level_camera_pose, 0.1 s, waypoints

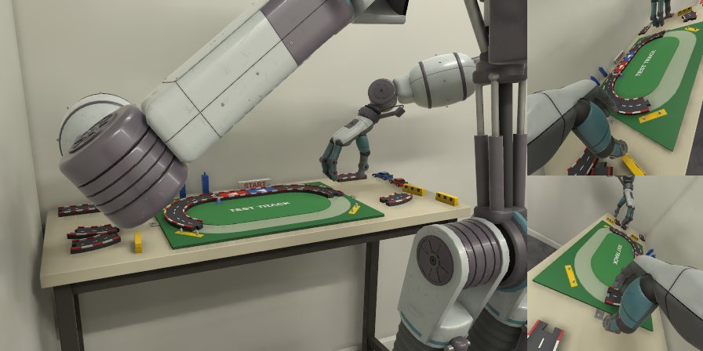R 242 350 1380, -1 100 -2, -96 -1 -28, 66, tips 21 15 153, 30 101 154, 6 101 155. L -266 348 1090, 3 100 2, -23 2 -97, 67, tips 21 -14 153, 30 -101 155, 6 -101 155. Base. Camera 418, 0 25 97, 100 1 0
R560587595499600498404499472066t500500500i500500500m500500500 L433587523503600502477502403067t500500500i500500500m500500500 B500500500

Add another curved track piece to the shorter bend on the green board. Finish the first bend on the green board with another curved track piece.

R576586590498600499403499525066t500499500 L412586511500600502522501402067t500499500m500499500
